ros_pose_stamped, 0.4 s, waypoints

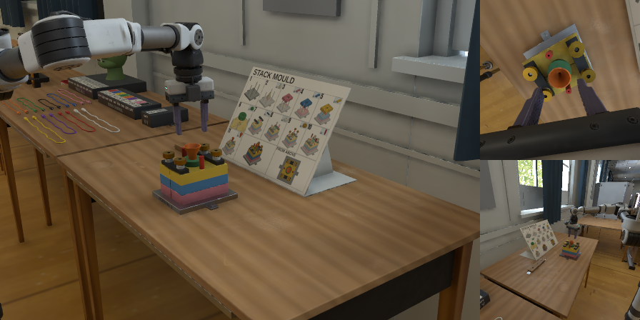R 700 -49 187, 0 0 -100, 100 9 0, 55. Base. Camera 482 -1349 564, 24 91 -33, 97 -26 -2
pose: {position: {x: 0.6998, y: -0.0487, z: 0.1872}, orientation: {x: 0.675, y: 0.737, z: 0.001, w: 0.002}}
gripper: {position: 0.0547}
base: {forward: 0.0000, left: 0.0000, turn_left: 0.000}

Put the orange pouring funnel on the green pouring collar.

pose: {position: {x: 0.7033, y: -0.1023, z: 0.2526}, orientation: {x: 0.676, y: 0.737, z: 0.001, w: 0.003}}
gripper: {position: 0.1092}
base: {forward: 0.0001, left: 0.0001, turn_left: 0.000}
